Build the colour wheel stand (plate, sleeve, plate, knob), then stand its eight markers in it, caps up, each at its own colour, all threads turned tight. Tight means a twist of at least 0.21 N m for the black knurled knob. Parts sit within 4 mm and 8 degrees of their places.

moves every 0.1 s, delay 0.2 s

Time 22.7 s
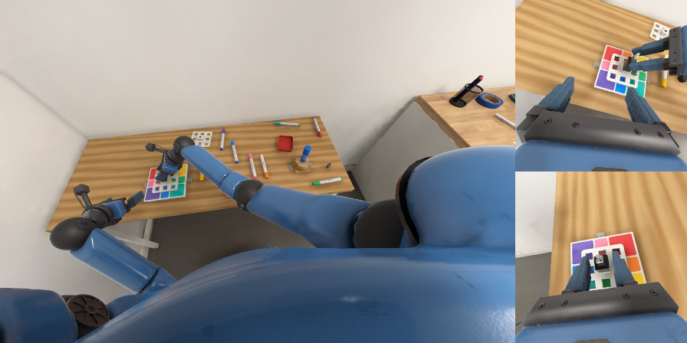C559 R393664347429570489484499599040e497624303 L379651313481571568596500526094e443654233

R524491511531480503500
R520495510533479501500
R517496509533479500500
R515497508533479499500
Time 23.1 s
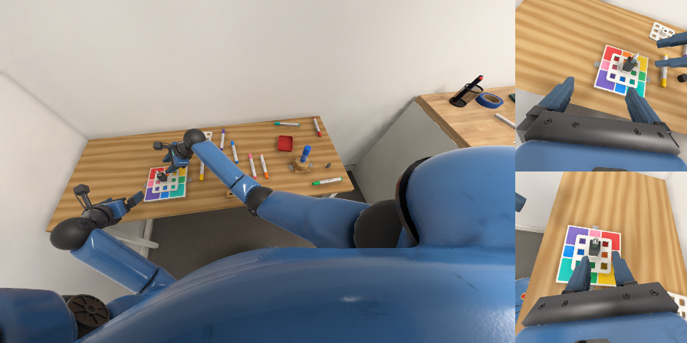C559 R405656352428569499460460583040e506633299 L379650313481571568596500526094e443654233

R515497507533479498500 L502500503500500500460
R515496508533479496500 L504500509500500500460
R515497508532479495500 L508501520501500500460
R515497508532480494500 L513502532501501500464
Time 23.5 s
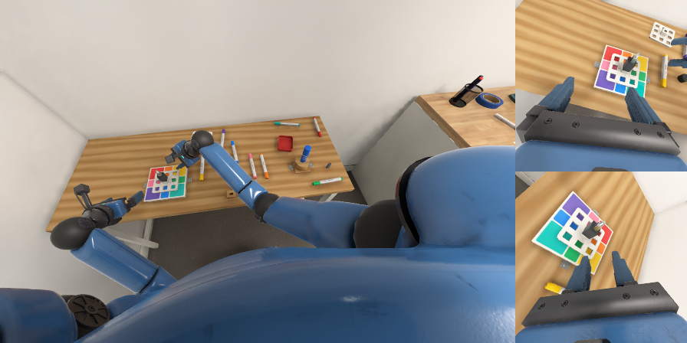C559 R412655355428568511439430536040e511637296 L379651314481571568596500526092e443654233

R515498508532480492500 L518504542501504500500
R515498508532480490500 L521506548502506501500
R515498508532480489500 L522507550503507501500
R515497507532480488500 L522508551503507500500
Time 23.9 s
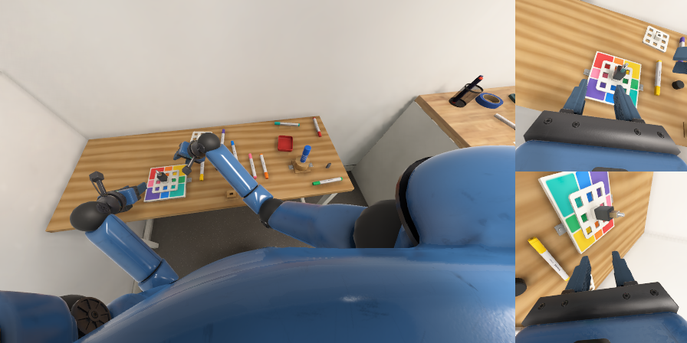C559 R419653359430568523429433480040e515641293 L385652329484570570597500523048e440653238

R515497507531480487500 L523509551503507500500
R515498508530480486500 L523509551504508500500
R516498508530480484500 L522509550504508500500
R515498507529481483500 L522509550503508500500
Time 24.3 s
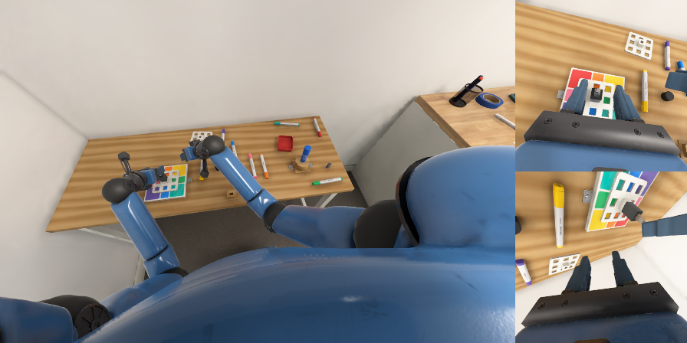C559 R426652362434567534433469433040e518643290 L396656352491567574599500512048e436652248

R515498507528481482500 L522510550503507500500
R516498507528480481500 L522510551503506500500
R516498508527481480500 L521511550503505500500
R516498508526481478500 L521511550502504500500
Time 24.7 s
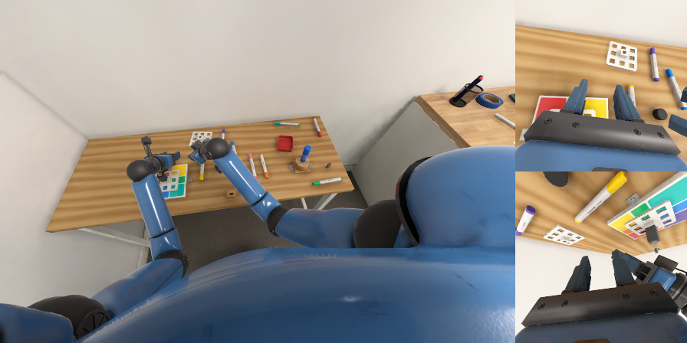C559 R433651366440566545456520412040e521645288 L406661375500563577600500501048e434648261

R516498507526481477500 L520512549
R516498507525481476500 L519512548
R516498507523481475500 L517512543
R516498507522482474500 L513511535
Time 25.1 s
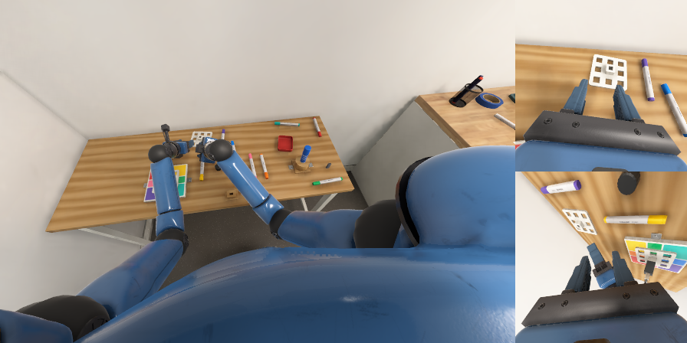C559 R440651369447565555496563422040e523646286 L415666397503562579600500496048e434641277

R516498507522482474500 L509509526
R516498507521481473500 L505507516
R516498507520482471500 L502504508
R516498506518482470500
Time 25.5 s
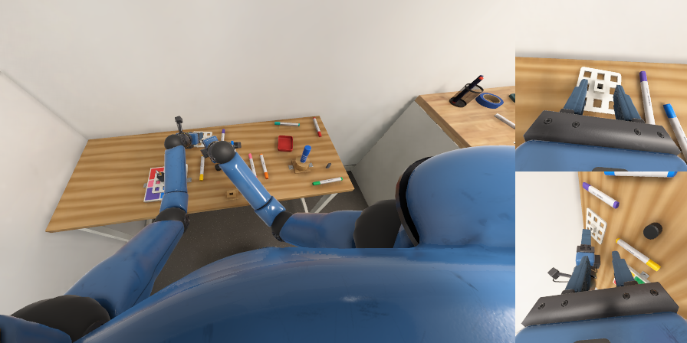C559 R447650372456564563543577452040e524647284 L421671411503562579600500496048e434634287

R517498506517482470500 L499500500
R518498507516482470500
R519498508514483469500
R522498509513483469500 L500499500
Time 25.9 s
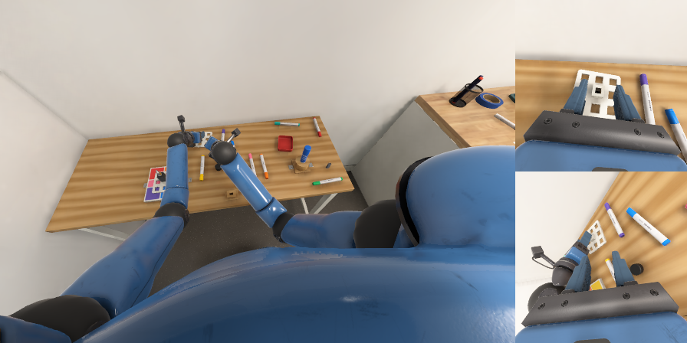C559 R455649376467563570583555490040e525647284 L421672413503562579600500496048e434633288

R525498510511484471500
R527498511509487476500
R524498509506491483500
R518499506503496492500
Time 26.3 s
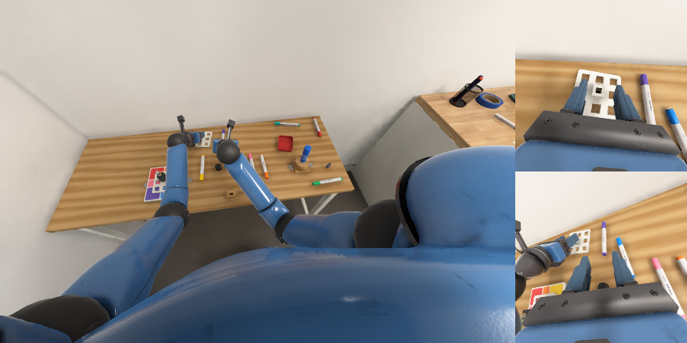C559 R465648380477562575597512519040e528648284 L421672413503562579600500496048e434633288

R510499504
R504499502500500499500
hold
hold
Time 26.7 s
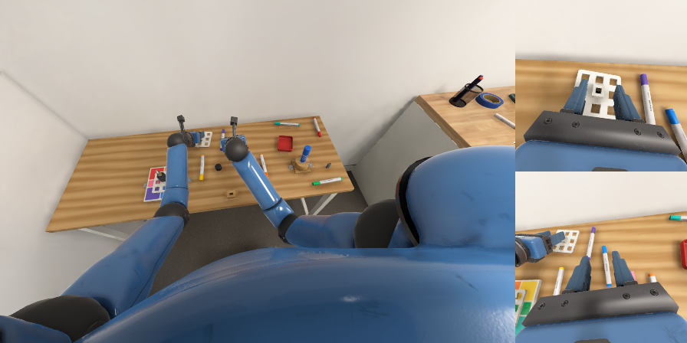C559 R472648382480562576597500525040e529649283 L421672413503562579600500496048e434633288

hold
L500507503
L499514507
L499517508
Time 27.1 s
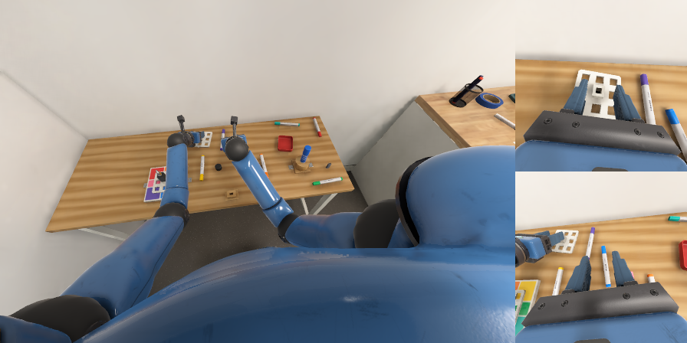C559 R472648383480562576597500525040e529648284 L421672413503562579600500496048e434633288

L499517507500499501500
L500512505
L500507503500500500500
hold
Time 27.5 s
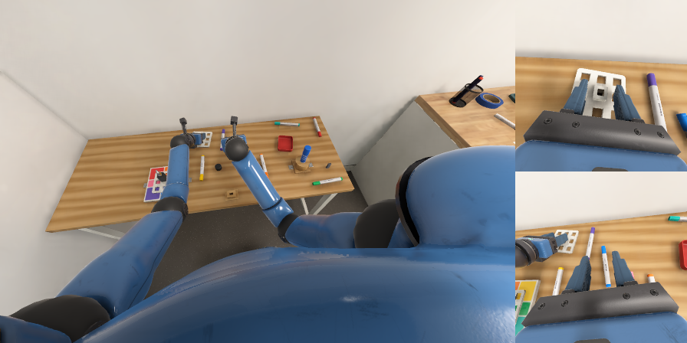C559 R472648382480562576597500525040e529648284 L420679416502562579600500497048e434629292

hold
hold
L501500500500500500460
L501500500500500500460
L500500500500500500460
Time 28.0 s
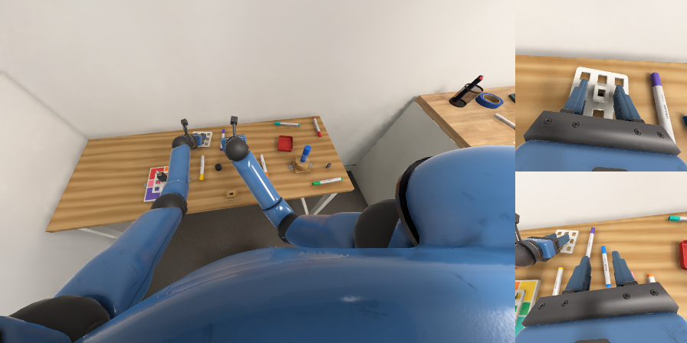C559 R472648383480562576597500525040e529648284 L420681417502562579600500497048e433628294

hold
L500499500500500500460
L500499500500500500469
hold
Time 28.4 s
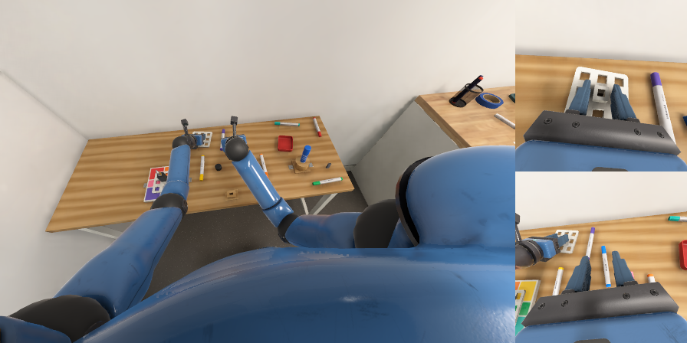C559 R472648382480562576597500525040e529648284 L420681417502562579600500497026e433628294

hold
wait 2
R500498499 L500498499
R500493499e500493500 L500493499e500494499
R500486500e500486499 L500486500e500485500
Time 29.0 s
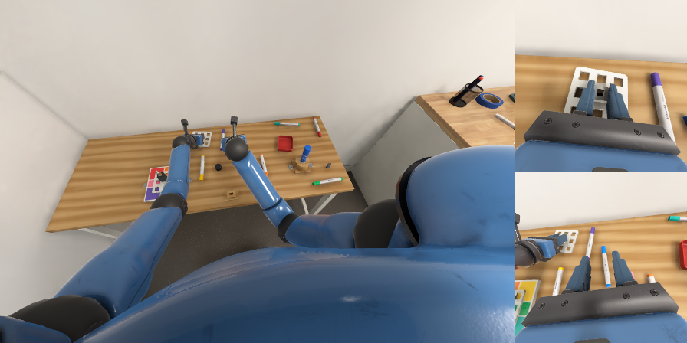C559 R472648382480562576597500525040e529648284 L420681417502562579600500497025e433628294

R500480500e500481500 L500479500e500481500
R500476499e499480501 L501475499e500482498
R500476499e499480501 L501475499e500482498
R500479500e500480500 L500479500e500481499
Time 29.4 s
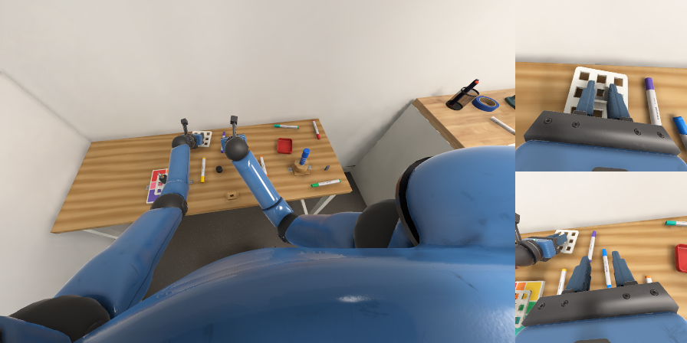C559 R472647382480562576597500525040e529650284 L420680417502562579600500497025e433629294

R500480500e500480500 L500481500e500480500
R500481500e501480499 L500480500e500480500
R500481500e501480499 L500480499e500480500
R501479499e501480500 L500479499e500480499
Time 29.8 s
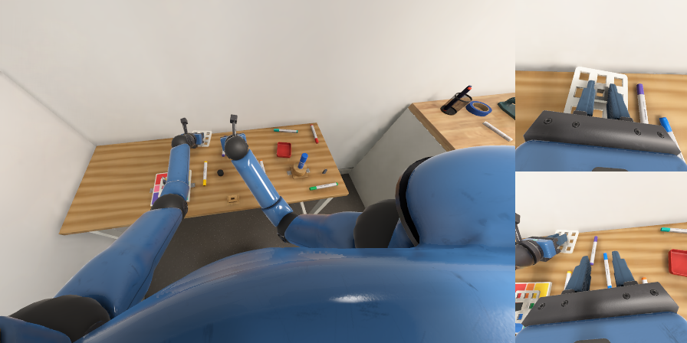C559 R472646382480562576597500525040e529648284 L420679417502562579600500497025e434628293

R501479499e500480500 L500479500e500480500
R500481500e500481500 L500480500e500480500
R500481500e500481500 L500480500e500481500
R500481500e500481499 L500482500e500481500
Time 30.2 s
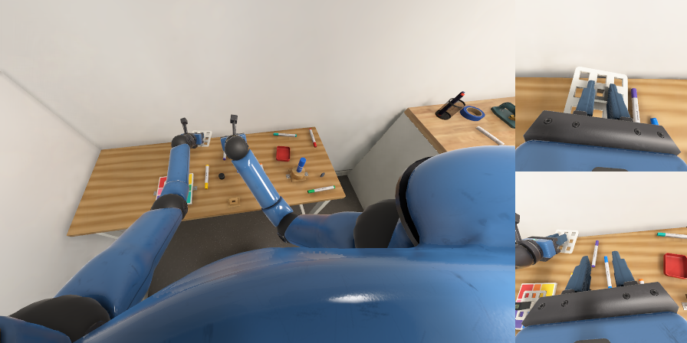C559 R472646382480562576597500525040e529648284 L420679417502562579600500497025e433628294

R500485500e502481498 L500486499e500480501
R500492499e502487497 L500492499e500485501
hold
hold
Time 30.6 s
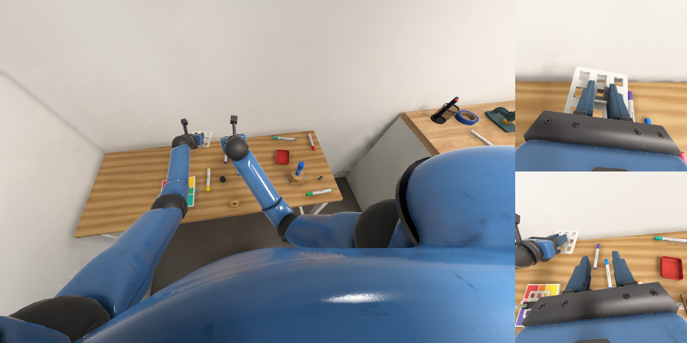C559 R472648382480562576597500525040e529649284 L420681417502562579600500497025e433628294

hold
hold
R500499500 L500499499
L500497493
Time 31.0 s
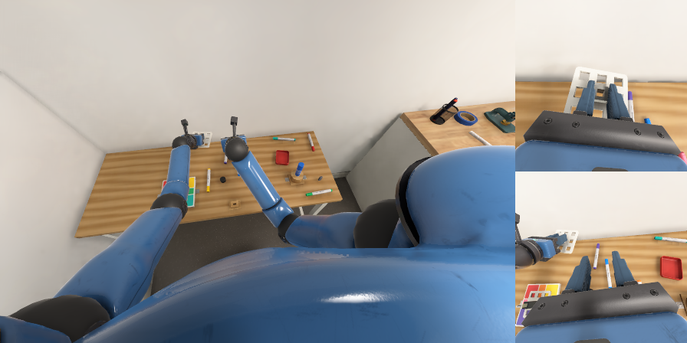C559 R472648382480562576597500525040e529649283 L420681417502562579600500497025e433628294

L498496485
L495496470500499500500
L493495456500497500500
L491496446501495500500
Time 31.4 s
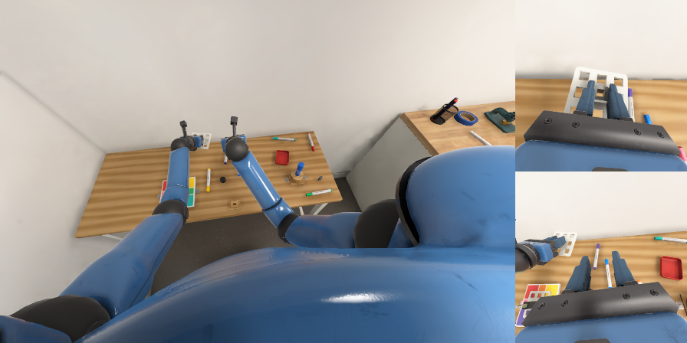C559 R472648382480562576597500525040e529648283 L419680410502562578600500497025e434635285

L490497441501494500500
L490500439500494500500
L490501440500494500500
L490502441500494500500
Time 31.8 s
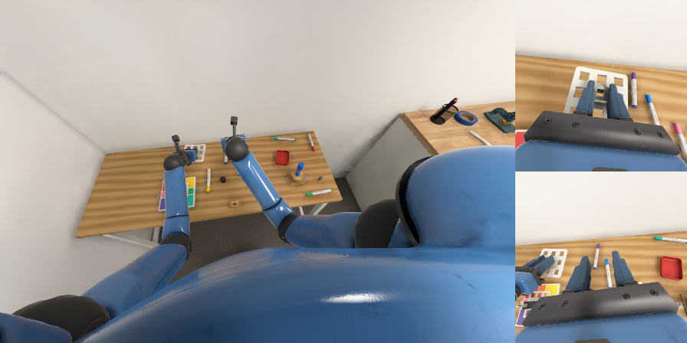C559 R472648382480562576597500525040e529649284 L415679385495562579600500506025e438649261

L490502443500494500500
L491503450499496500500
L493504459500498500500
L495505472500499500500
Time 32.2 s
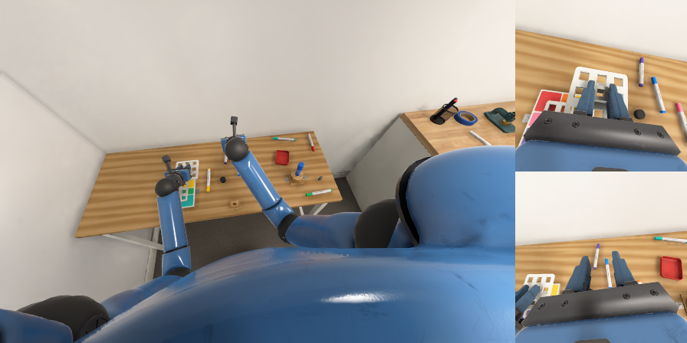C559 R472648382480562576597500525040e529649284 L411680360489562578599500514025e443653239

L497504484
L499502493
hold
hold
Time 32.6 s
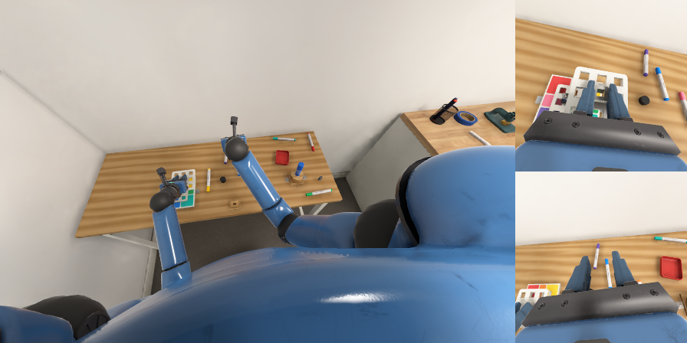C559 R472648382480562576597500525040e529649284 L409682351489562578599500514025e445654231

hold
L494499499
L487500498
L477500496
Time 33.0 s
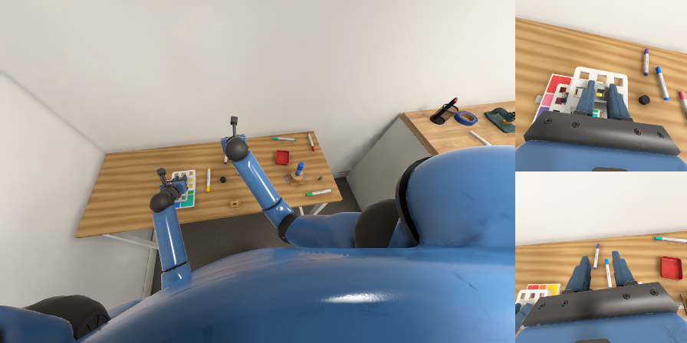C559 R472648382480562576597500525040e529649284 L409682351489562578599500514025e445654231

L470501495
L470502496
L474503497500499500500
L483504497
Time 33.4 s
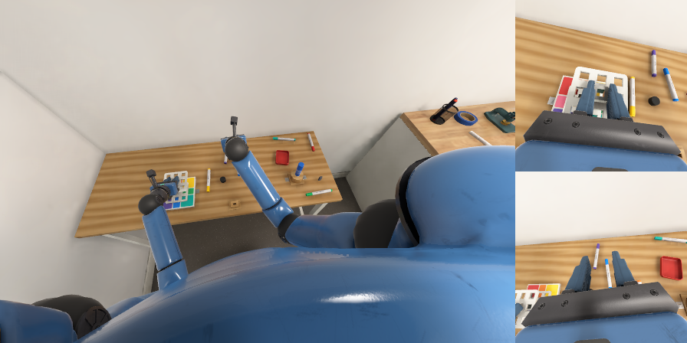C559 R472648382480562576597500525040e529649284 L398682349489562578599500514025e444654234

L491505498
L496507499
L499508499
L500508500
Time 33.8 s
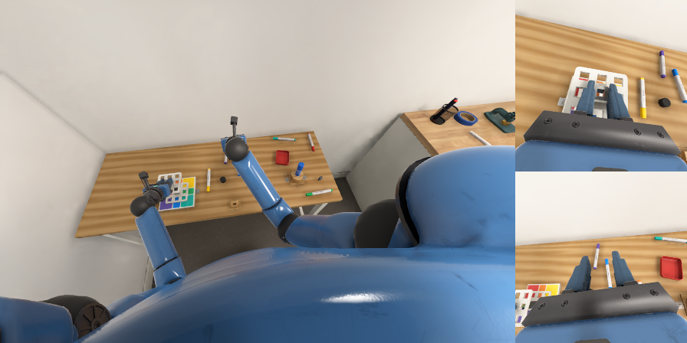C559 R472648382480562576597500525040e529649284 L392685349488562578599500515025e442654236

L500509500
L500508500
L500509499
L501509499
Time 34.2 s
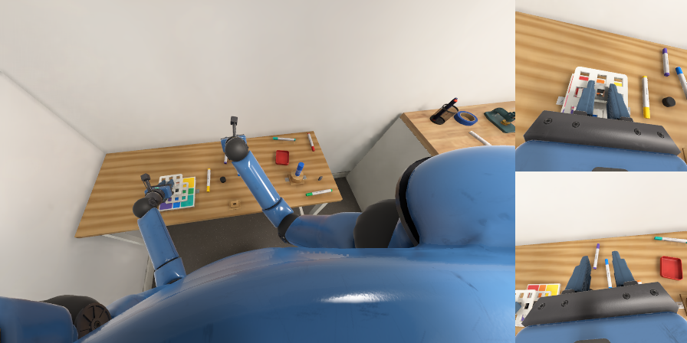C559 R472648382480562576597500525040e529649284 L391689349488562578599500515025e442654236

L500510500
L499511501
L499507501
L500504500
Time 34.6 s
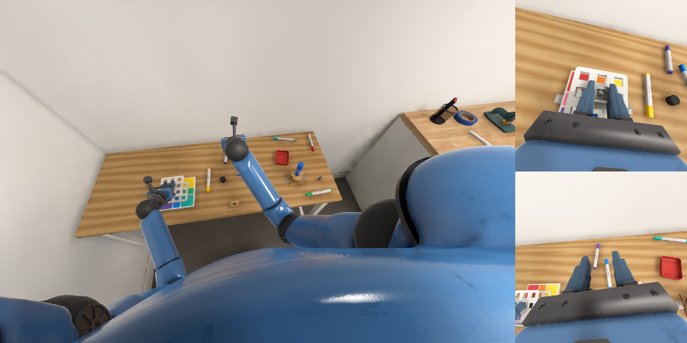C559 R472648382480562576597500525040e529649284 L391693349488562578599500515025e442654236

L500502500
hold
hold
hold
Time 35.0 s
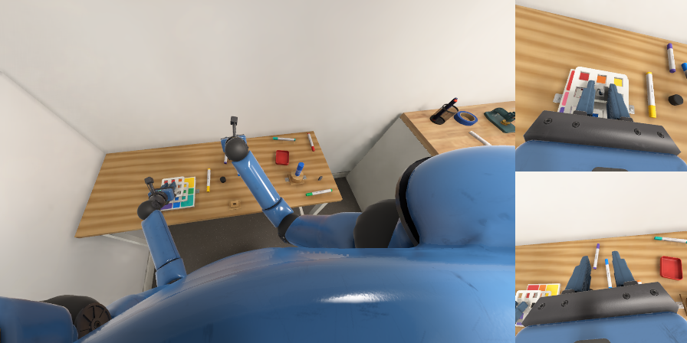C559 R472648382480562576597500525040e529649284 L391694349488562578599500515025e442654236

hold
L500500500500500500515
hold
hold
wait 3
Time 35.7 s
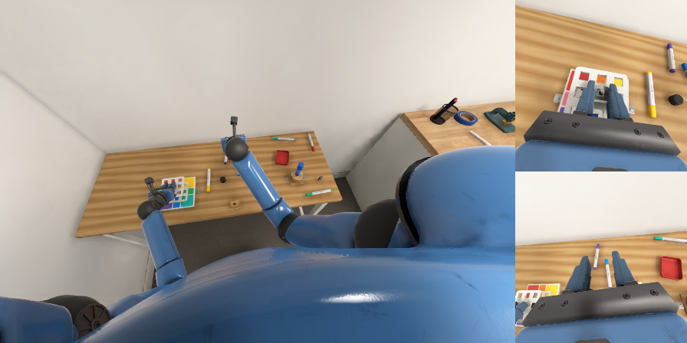C559 R472648382480562576597500525040e529649284 L392694349488562578599500515025e442654236

R503501498 L500496499
R507502494 L501490495
R513510488499501500500 L507483494499501500500
R519522482498501500500 L518476496498501499500
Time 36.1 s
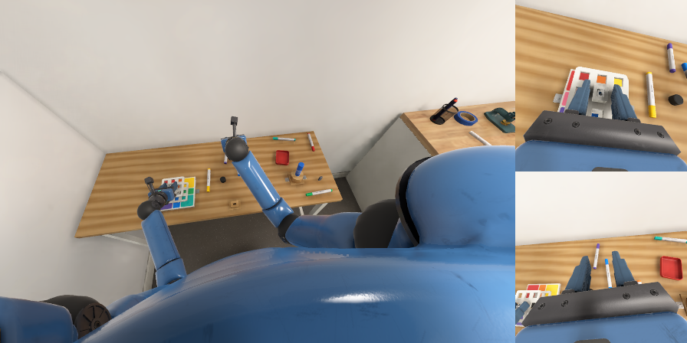C559 R473648382480562576597500525040e531649282 L392693348488562578599500515040e443654235

R523532480497501500500 L533482502492504499514
R524540479496502499500 L547498513483509498500
R523544479495502499500 L552510520477512498500
R523545480494502499500 L553516522473514499500
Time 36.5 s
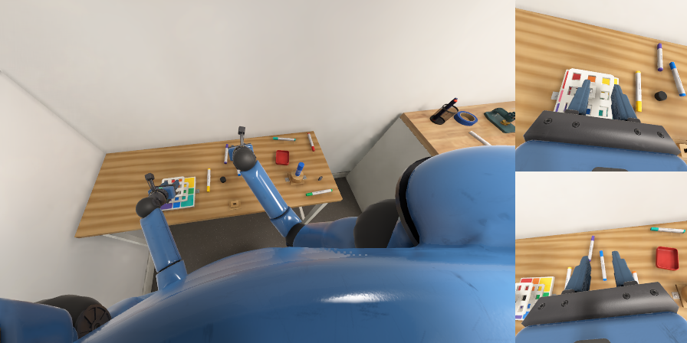C559 R480657375481564574597500524040e537652275 L400686347491567574599500512040e444654234

R521539481495502499500 L552519521472514500500
R519530483497502499500 L550520520472514502500
R516519486 L546520517474514504500
R511509490 L542520515477512504500
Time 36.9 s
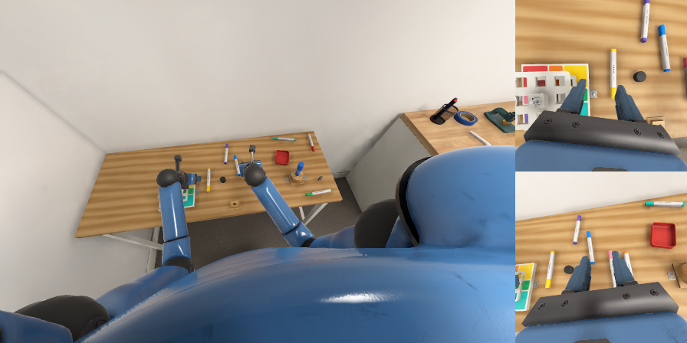C559 R491678365485570570598500521040e548654261 L426694357504592539599500490054e440649260

R506503493 L537520514480510504500
R503501496 L532520513486507504500
L526520510492504502500
L518516506496502500500
